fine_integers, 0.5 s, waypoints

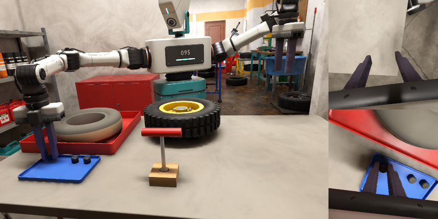R 446 -605 878, 0 0 -100, 18 98 0, 20. L 468 282 1078, 0 0 -100, -97 25 0, 62. Base. Camera 1153 -409 1197, -92 26 -29, 29 96 -6
44589,-60453,87838,-2843,-31268,17,2042,46842,28234,107787,19282,-24788,-30,6158,0,0,0

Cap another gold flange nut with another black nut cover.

43334,-54297,95502,-1576,-31391,0,1457,46831,28253,107792,19287,-24770,-24,6158,-6,6,4
